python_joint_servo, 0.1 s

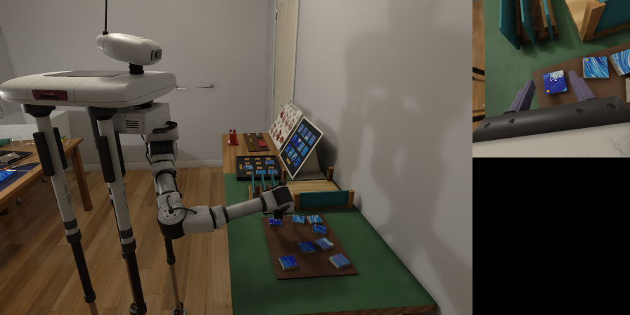R joints 67 72 -87 100 -66 81 -71, 700 12 67, -14 68 -72, 98 21 0, 65. Torso joints 680. Base. Camera 781 -1004 725, -21 90 -38, 97 22 -2
arm.servo_j([1.164, 1.248, -1.511, 1.744, -1.155, 1.411, -1.244])
arm.gripper.move(0.065)
torso.move(0.680)
base.move(0.000, 0.000, 0.000)

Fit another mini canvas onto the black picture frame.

arm.servo_j([1.151, 1.231, -1.532, 1.751, -1.180, 1.385, -1.236])
